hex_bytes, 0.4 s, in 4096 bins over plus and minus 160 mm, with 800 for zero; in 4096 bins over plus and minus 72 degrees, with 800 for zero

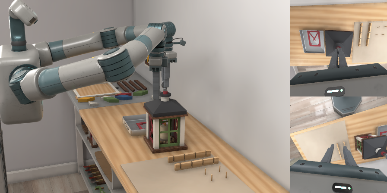R 42 569 1747, 0 100 0, 8 0 100, 39. L 92 608 2022, 0 100 0, 43 0 -90, 5. Base. Camera 918, 0 31 95, 100 1 0

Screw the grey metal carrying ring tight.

800800800800800800B1D8028058018007FFD3CFF4800800800
